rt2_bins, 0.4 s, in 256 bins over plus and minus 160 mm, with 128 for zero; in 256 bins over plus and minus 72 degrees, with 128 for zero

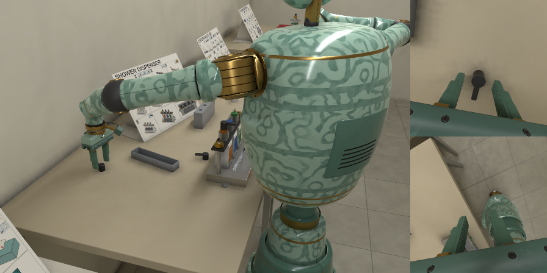R 355 -335 270, 1 0 -100, -86 -51 -1, 37. L 513 484 35, -1 0 -100, -55 83 0, 48. Base. Camera -695 759 730, 77 -45 -45, -50 -86 0

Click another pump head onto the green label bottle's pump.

0 128 128 128 128 128 128 169 128 127 121 128 128 128 143 128 128 128
